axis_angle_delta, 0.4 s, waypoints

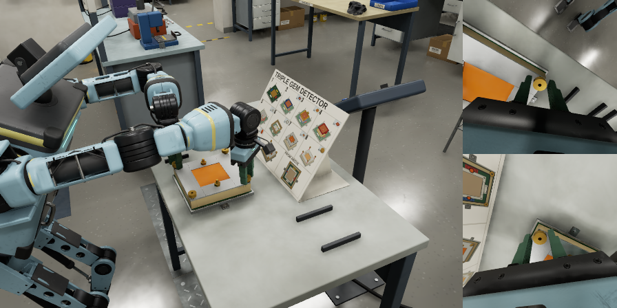R 678 -91 66, 0 0 -100, -56 -83 0, 33. L 457 30 66, 1 0 -100, -56 83 -1, 33. Base. Camera 554 -1004 749, 7 84 -54, 99 -12 -5

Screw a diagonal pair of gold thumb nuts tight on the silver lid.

right position: 0.0 0.0 -0.1; rotation: 0.00 0.00 1.00 50.8
left position: 0.0 0.0 0.0; rotation: -0.01 0.00 1.00 50.8
